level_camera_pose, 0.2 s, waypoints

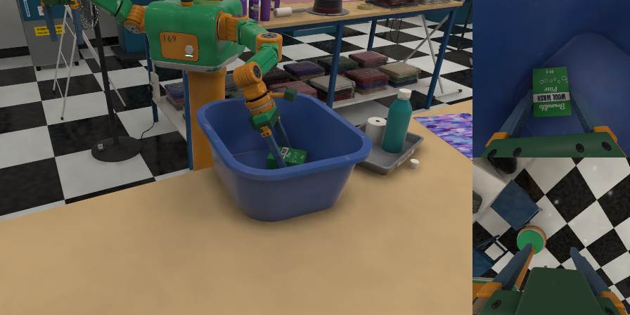R -489 315 1180, 0 100 0, -95 0 31, 80. L 128 527 874, 43 89 -15, -31 -1 -95, 67. Camera 553, 0 52 86, 100 -1 0
R378579545500600500405500531080 L532632469543589485469499405067

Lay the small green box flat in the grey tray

L532629468543589485469499405058
